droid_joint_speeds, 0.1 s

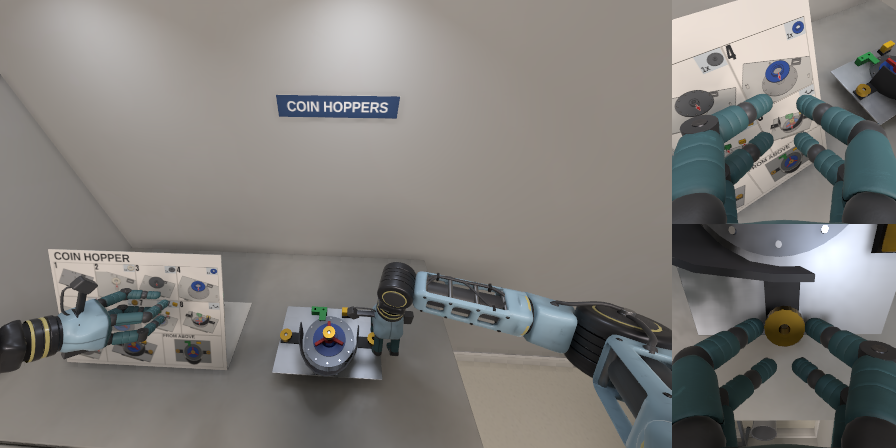R joints 55 47 -78 112 63 -85 73, 402 -153 68, 0 1 -100, 99 -16 0, 32, tips 19 -24 131, 19 24 131, -19 15 128, -19 -14 128. L joints 49 108 -73 124 145 -21 21, 442 331 228, 63 -53 -57, -64 -76 0, 18, tips 18 17 130, 19 -17 131, -19 -17 131, -19 17 131. Torso joints 813. Base. Camera 138 -8 664, 77 -8 -63, -11 -99 0

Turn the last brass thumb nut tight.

[-0.07, 0.12, -0.02, 0.33, -0.07, -0.04, 0.21, 0.72, 0.000, 0.000, 0.000, 0.000, 0.000, 0.000, 0.000, 0.000, 0.000, 0.000, -0.016, 0.007, 0.00, 0.00, 0.00, 0.00, 0.00, 0.00, 0.00, 0.83, 0.000, 0.000, 0.000, 0.000, 0.000, 0.000, 0.000, 0.000, 0.000, 0.000, 0.000, 0.000, 0.000, 0.000, 0.000, 0.00]
